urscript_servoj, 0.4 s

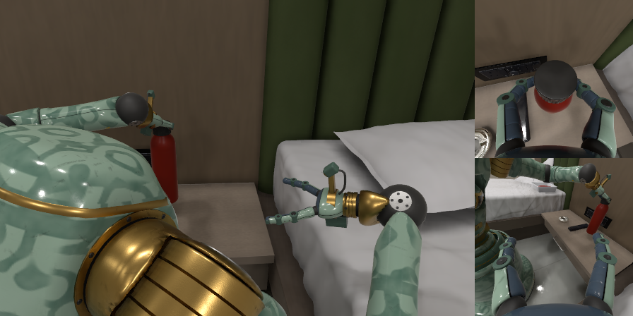R joints 50 29 -11 108 120 -92 32, 394 -67 303, -30 94 -17, 94 32 15, 83, tips 0 -50 96, 0 49 97. L joints 68 74 -47 112 -149 70 -23, 536 378 258, 74 39 -55, 47 -88 0, 37, tips 0 26 96, 0 -22 96. Torso joints 66. Camera -63 -340 637, 70 55 -45, 63 -78 3
servoj([0.8783, 0.5062, -0.1859, 1.8831, 2.0941, -1.6038, 0.5606]) # right
rq_move(0) # right
set_thumb([0.000, -0.050, 0.096]) # right
set_index([0.000, 0.049, 0.097]) # right
servoj([1.1781, 1.2900, -0.8169, 1.9469, -2.6084, 1.2261, -0.3981]) # left
rq_move(142) # left
set_thumb([0.000, 0.026, 0.096]) # left
set_index([0.000, -0.022, 0.096]) # left
set_torso([0.066])

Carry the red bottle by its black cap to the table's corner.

servoj([1.2648, 1.1775, -0.8782, 1.9858, -2.6017, 1.2509, -0.4655]) # left
rq_move(187) # left
set_thumb([0.000, -0.008, 0.080]) # left
set_index([0.000, 0.020, 0.067]) # left
